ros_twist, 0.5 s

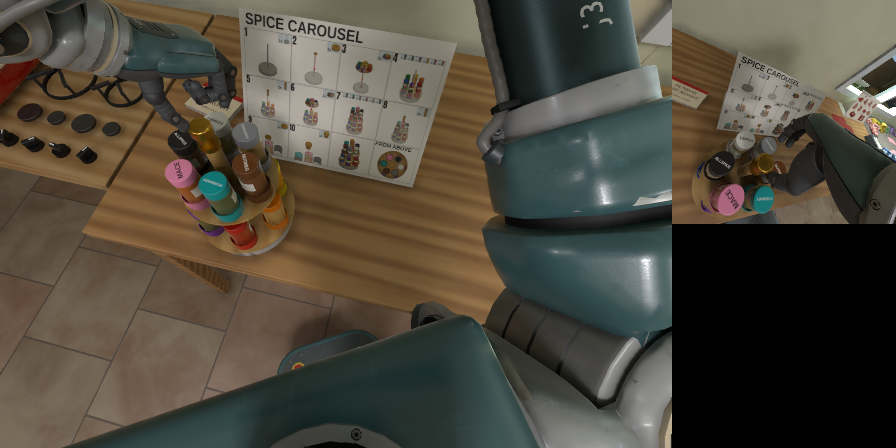R 457 62 330, 0 2 -100, 52 -85 -1, 47, tips 14 16 125, 24 77 125, 6 77 125, -10 39 63, -22 40 57. Base. Head -17 66. Camera 110 -18 643, 39 -12 -91, -30 -95 0

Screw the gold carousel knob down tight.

twist: {linear: {x: -0.020, y: -0.162, z: 0.036}, angular: {x: 0.00, y: 0.00, z: 0.00}}
gripper: {position: 0.046}
thumb: {thumb_x: 0.000, thumb_y: 0.000, thumb_z: 0.000}
index: {index_x: 0.000, index_y: 0.000, index_z: 0.000}
middle: {middle_x: 0.000, middle_y: 0.000, middle_z: 0.000}
ring: {ring_x: -0.002, ring_y: 0.002, ring_z: 0.003}
little: {little_x: 0.001, little_y: -0.001, little_z: 0.004}
cmd_vel: {linear: {x: 0.000, y: 0.000}, angular: {z: 0.000}}
head: {pan: 0.00, tilt: 0.00}
